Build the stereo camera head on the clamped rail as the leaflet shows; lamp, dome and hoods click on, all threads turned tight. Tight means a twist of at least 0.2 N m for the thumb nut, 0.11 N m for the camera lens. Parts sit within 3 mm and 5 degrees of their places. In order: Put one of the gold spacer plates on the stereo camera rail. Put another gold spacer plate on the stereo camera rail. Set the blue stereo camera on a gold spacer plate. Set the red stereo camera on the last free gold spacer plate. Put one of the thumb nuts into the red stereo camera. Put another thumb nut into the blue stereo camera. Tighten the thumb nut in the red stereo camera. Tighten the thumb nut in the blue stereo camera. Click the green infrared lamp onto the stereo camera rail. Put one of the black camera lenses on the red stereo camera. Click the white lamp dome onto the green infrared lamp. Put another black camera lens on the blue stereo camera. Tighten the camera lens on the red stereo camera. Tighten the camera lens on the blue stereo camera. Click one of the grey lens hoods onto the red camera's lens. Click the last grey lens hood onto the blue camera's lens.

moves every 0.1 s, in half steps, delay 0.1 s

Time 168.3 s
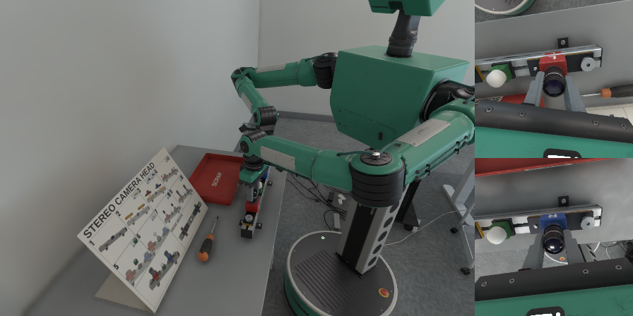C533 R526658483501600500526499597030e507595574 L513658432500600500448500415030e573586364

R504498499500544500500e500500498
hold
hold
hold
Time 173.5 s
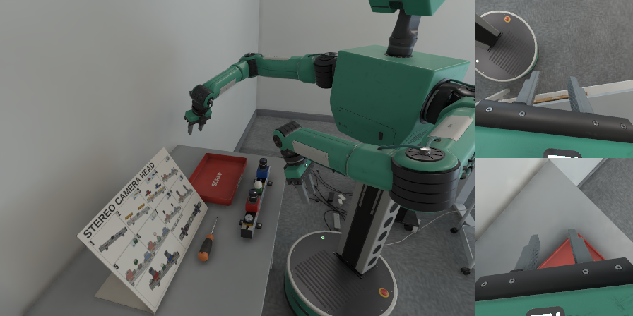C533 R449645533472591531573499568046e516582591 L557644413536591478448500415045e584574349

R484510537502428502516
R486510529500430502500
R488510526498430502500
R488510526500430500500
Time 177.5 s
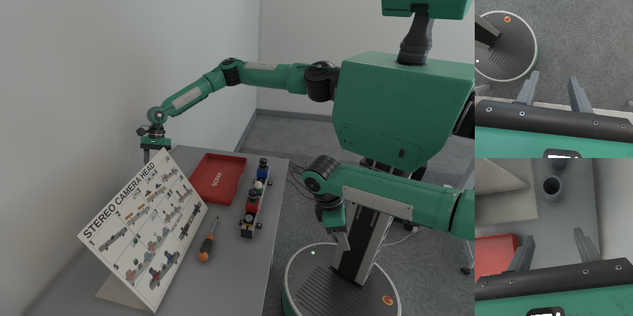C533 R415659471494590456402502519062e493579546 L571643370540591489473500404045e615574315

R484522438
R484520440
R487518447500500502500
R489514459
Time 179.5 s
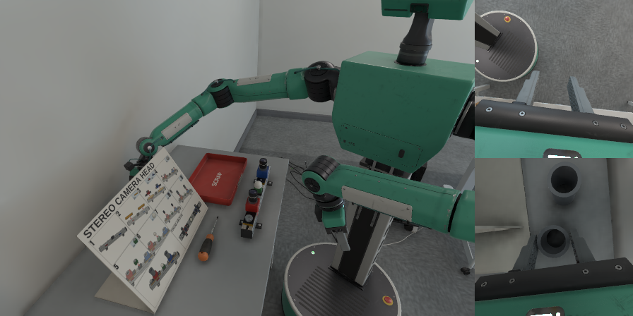C533 R409679447493590457402501519044e483594523 L571643370541591489473500404045e615574315

R502498500500500500490
R502496500500500500490
R502496500500500500490
hold
hold
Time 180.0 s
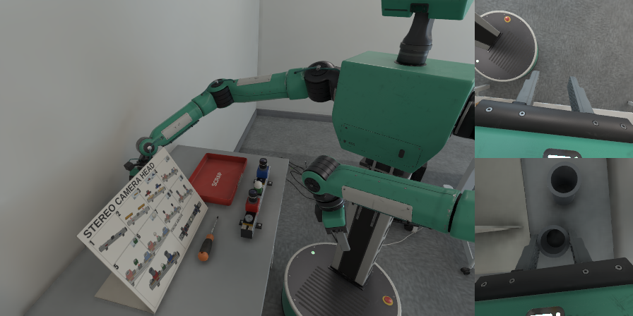C533 R409679447493590457402502519044e483594523 L571643370541591489473500404045e615574315

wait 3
R506478509
R507456519
R509438533
R513430544
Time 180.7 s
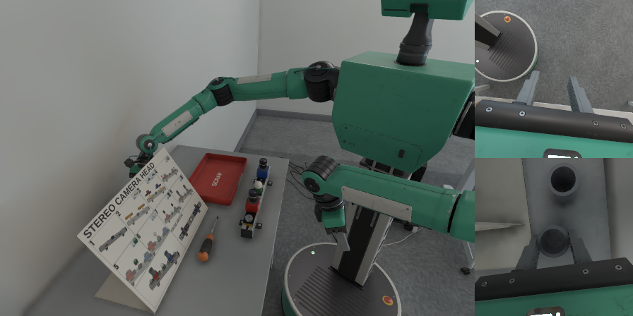C533 R409675449493590457402501519044e484592526 L571643370541591489473500404045e615574315

R518438558
R523452569
R527462577
R527466581
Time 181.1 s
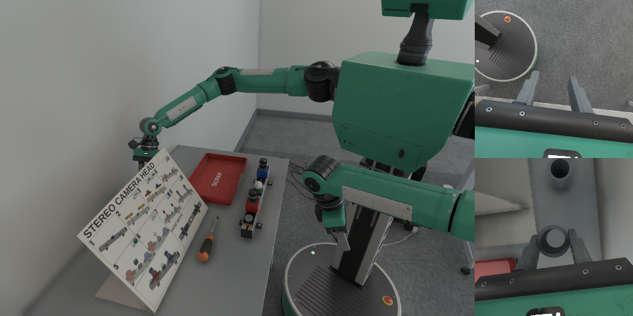C533 R412662461492590457402501519044e488584538 L571643370541591489473500404045e615574315

R524470573
R520476560
R514486534
hold
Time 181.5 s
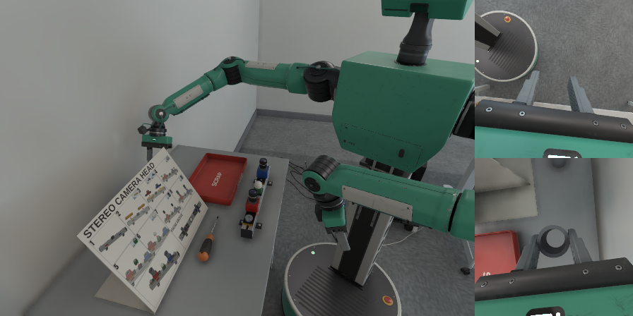C533 R417656476493590457402501519044e495577549 L571643371540591489473500404045e615574315

hold
hold
R531496493500496500500
R565496485500492500500
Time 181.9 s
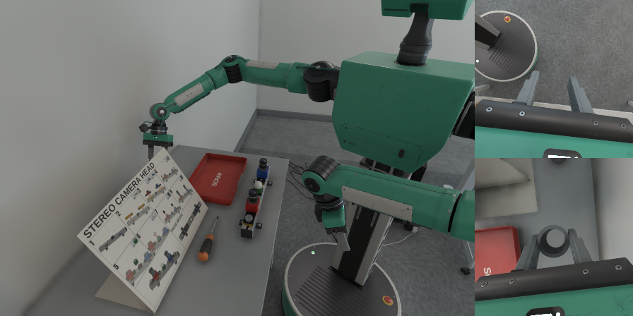C533 R417656477493590457402501519044e496576550 L571643370541591489473500404045e615574315

R592496479500488500500
R605496473498486500500
R611498470498482500500
R611500472500480498500
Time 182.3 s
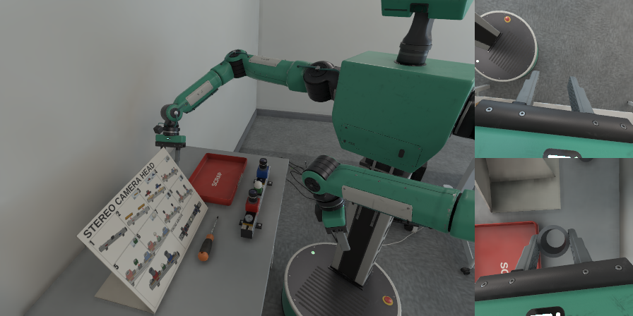C533 R434656473496590456401501511044e501571556 L571643370541591489473500404045e615574315

R611498472500478498500e517488517
R611498470500478498500e517490516
R611496470500478500500e514492514
R611494470500476500500
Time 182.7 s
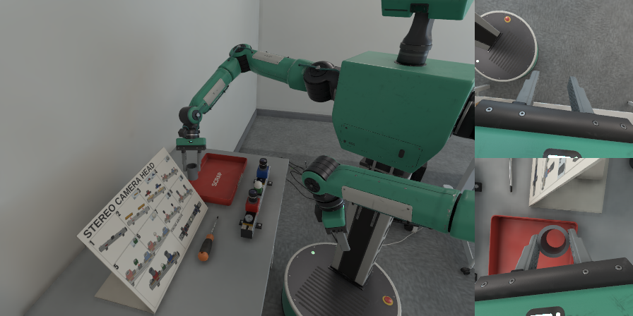C533 R457656467503590456400501496044e506567560 L571643370541591489473500404045e615575315

R607486462500476500500
R604478457500476498500
R597466450500476498500
R590456443500476500500
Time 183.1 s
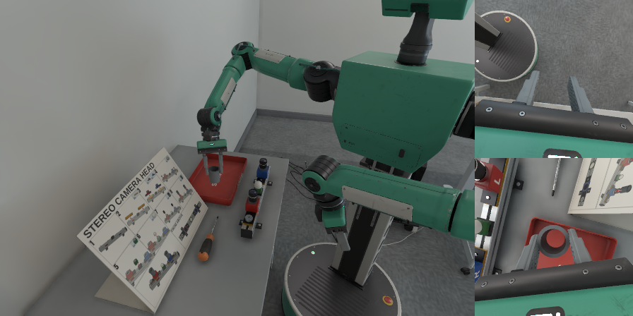C533 R480654460510590457402501479044e508565562 L571643370541591489473500404045e615574315

R579448438500478500500
R575442435500478500500
R572440434500480500500
R572442434498480500500
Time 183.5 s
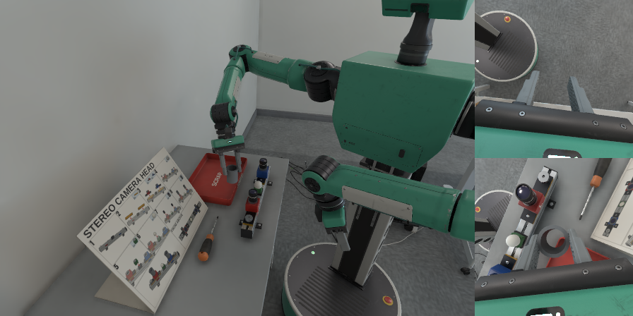C533 R497643448517590460407501462044e503569558 L571643370541591489473500404045e615575315

R572456434498482498500
R567478438500486498500
R544512460500490500500
R518538485500494500500
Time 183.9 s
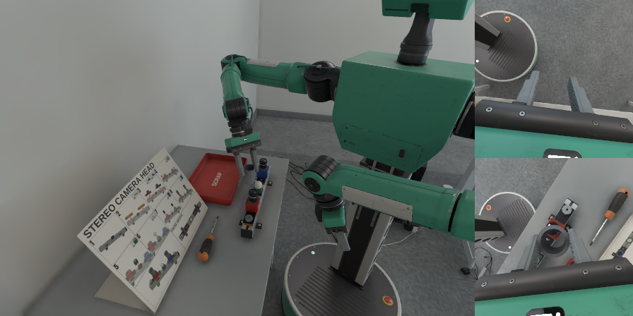C533 R512635434522590462413501451044e494577547 L571643370541591489473500404045e615574315

R506532499
hold
hold
hold
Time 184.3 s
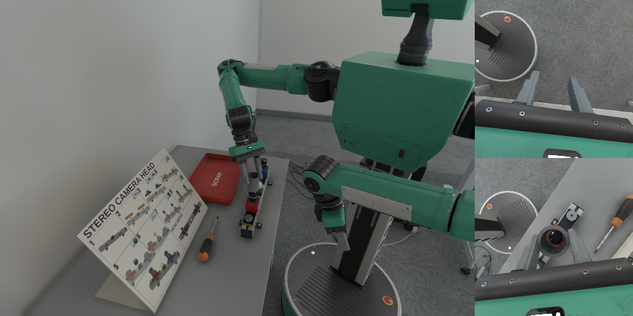C533 R514640432524590463414501449044e492580545 L571643371541591489473500404045e615574315

R504504497
R504510497500500502500
R504510499
R504510499
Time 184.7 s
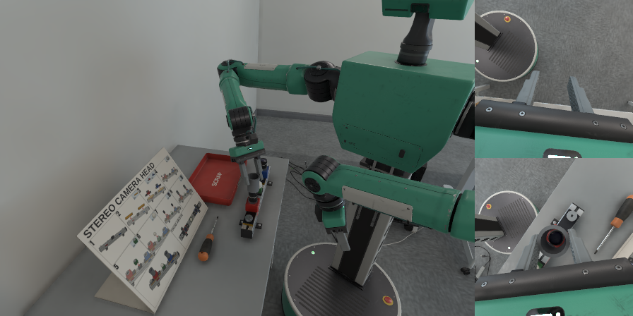C533 R514642432523590463414501449044e492580544 L571643370540591489473500404045e615574315

R504510499
R502512500
R502518502
R504524501
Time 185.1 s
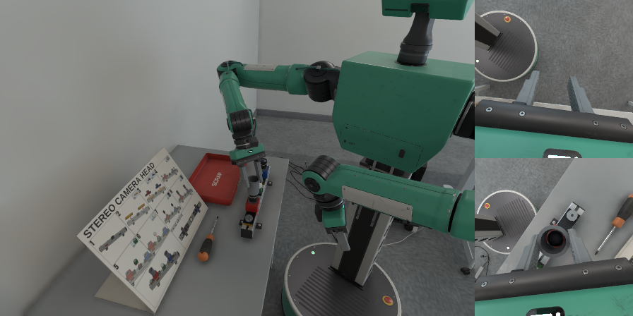C533 R514644432523590463414501449044e492581544 L571643370540591489473500404045e615574315

R504528499e494504491
R502526500
R500518500
R502512502
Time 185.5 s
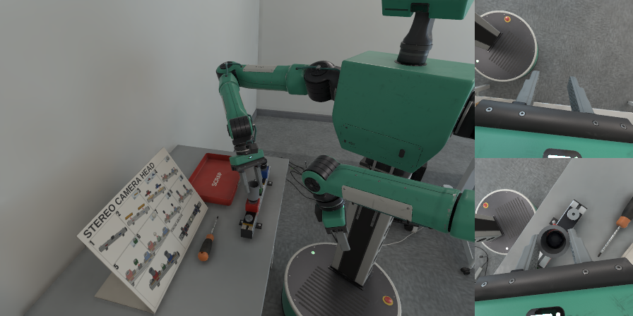C533 R514651432523590463414501449044e491582543 L571643370540591489473500404045e615574315

R504510501
R504510499
hold
R502500500
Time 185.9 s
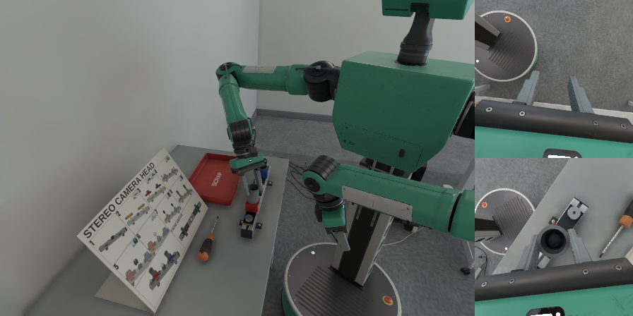C533 R514653432523590463414501449044e491583542 L571643370540591489473500404045e615574315

hold
hold
R504506499
R502512500
R502516500
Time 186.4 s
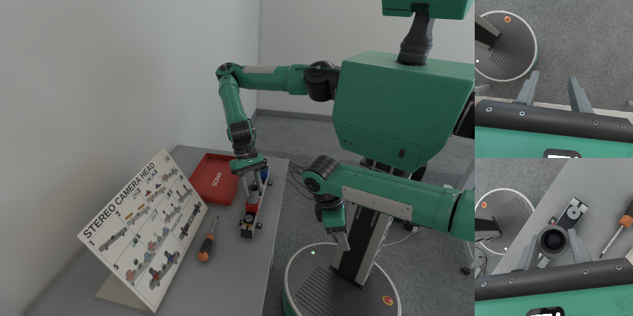C533 R514654432523590463414500449044e491583542 L571643370540591489473500404045e615574315

R502522500
R502522500
hold
hold
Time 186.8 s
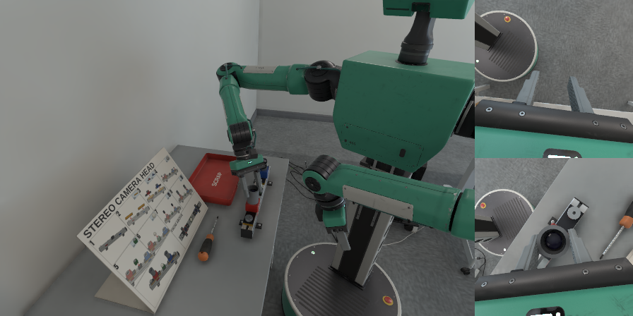C533 R514655432523590462414500449044e491583542 L571643371540591489473500404045e615574315

hold
R502510500
R502504500
R502500500
R504496499500500500500
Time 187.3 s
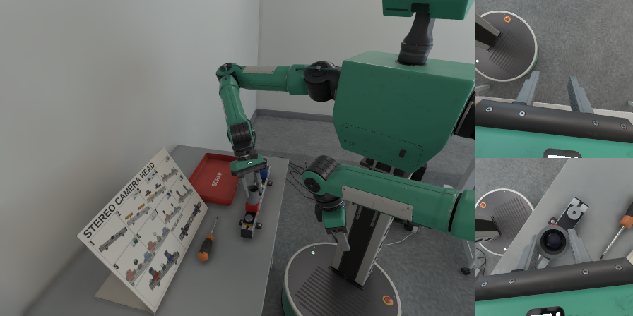C533 R514655432523590462414500449044e491583542 L571643370541591489473500404045e615575315

R504494499
hold
hold
R504494499500500500515
